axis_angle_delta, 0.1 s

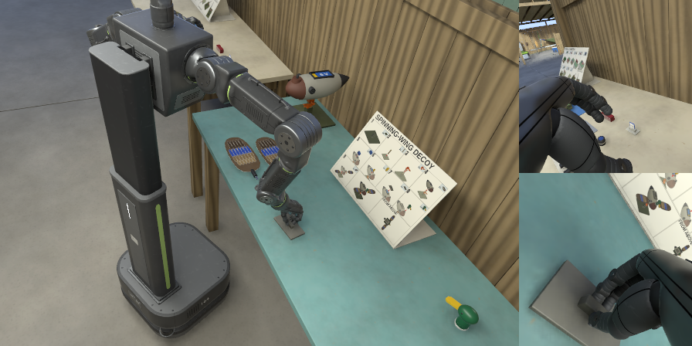R 179 -475 824, -6 -16 -98, 95 -32 -1, 7, tips 12 28 105, 21 47 106, 5 48 105, -9 34 52, -18 34 47. L 545 428 1086, 57 -22 -79, -66 -69 -29, 50, tips 12 -7 104, 20 -70 105, 6 -70 105, -8 -34 55, -18 -33 50. Base. Camera -623 -980 1888, 57 47 -67, 69 -72 8

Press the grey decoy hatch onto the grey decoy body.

right position: 0.0 0.0 0.1; gripper: 0.0; thumb: 0.3 2.3 -0.9; index: -0.3 -1.1 -0.5; middle: -0.1 -0.8 -0.5; ring: 0.0 0.0 -0.1; little: 0.0 0.0 -0.2
left position: 0.0 0.0 0.0; gripper: 5.0; thumb: 0.0 0.0 0.0; index: 0.0 0.0 0.0; ring: 0.0 0.0 0.0; little: 0.0 0.0 0.0
base: 0.0 0.0 0.0
